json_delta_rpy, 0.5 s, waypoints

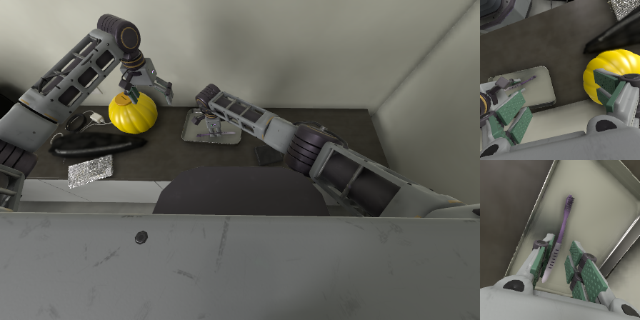R 628 122 39, 16 3 -99, 98 13 16, 31. L 612 323 237, 0 0 -100, 0 100 0, 112. Camera 91 4 767, 46 0 -89, 1 -100 0

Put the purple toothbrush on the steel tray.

{"right": {"position": {"x": -25.0, "y": -15.7, "z": 92.5}, "rotation": {"roll": 0.1, "pitch": 0.2, "yaw": 0.0}, "grip": 0.71}, "left": {"position": {"x": -0.3, "y": 0.0, "z": 0.5}, "rotation": {"roll": 0.1, "pitch": -0.1, "yaw": 0.0}}}
